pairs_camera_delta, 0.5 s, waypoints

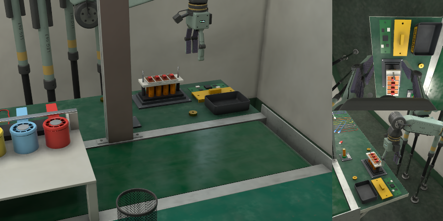R 105 -202 1484, 0 89 45, 33 42 -84, 72. Camera 633, 1 -89 -45

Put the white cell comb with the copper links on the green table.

position x=-105 y=+31 z=-52 rotation rx=+0.2 ry=-0.2 rz=+0.3 grip=-1
